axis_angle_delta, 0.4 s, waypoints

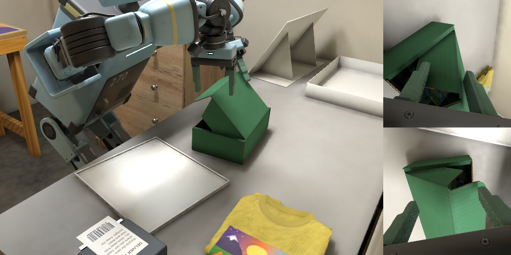R 522 -164 200, 8 3 -100, -99 -8 -8, 86. L 534 42 150, 61 -33 -72, 55 -47 69, 50. Base. Camera 859 -1009 591, -37 79 -49, 90 44 3

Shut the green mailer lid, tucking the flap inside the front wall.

right position: -0.2 4.2 -3.0; rotation: -0.10 0.86 -0.49 10.7; gripper: 7.3
left position: 0.0 0.0 0.0; gripper: 5.0
